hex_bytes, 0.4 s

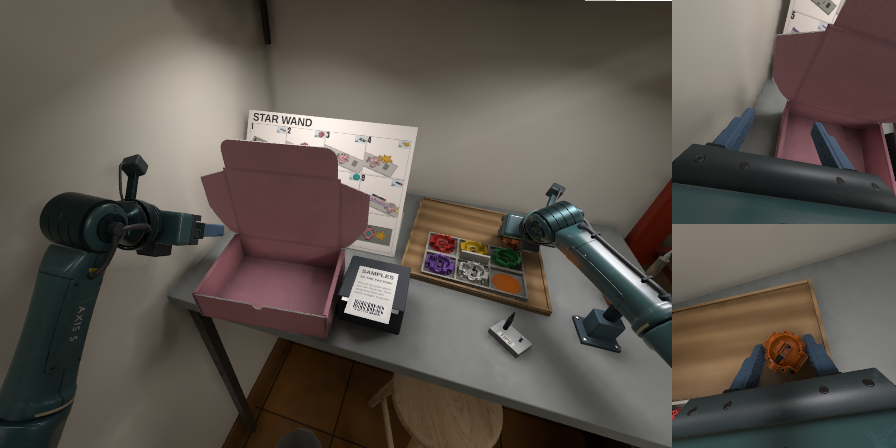R 436 474 560, 23 71 66, 94 0 -33, 55. L -257 345 431, 13 64 76, 98 0 -18, 80. Base. Head -6 38. Camera 1328, 0 62 79, 100 0 0

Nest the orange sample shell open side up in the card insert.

89C7F8710800800800984800800800800800800469800800800800800
